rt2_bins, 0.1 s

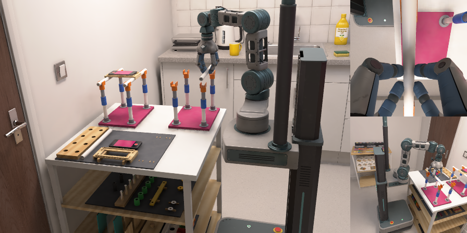R 321 -323 1084, 0 0 -100, 71 -71 0, 26, tips 0 -22 155, 23 0 156, 0 23 155, -22 0 156. Base. Camera -64 1465 1578, 28 -88 -38, -96 -29 -6

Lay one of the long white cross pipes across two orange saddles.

0 128 128 128 128 128 128 238 128 128 128 128 128 128 128 128 128 129 128 128 128 128 128
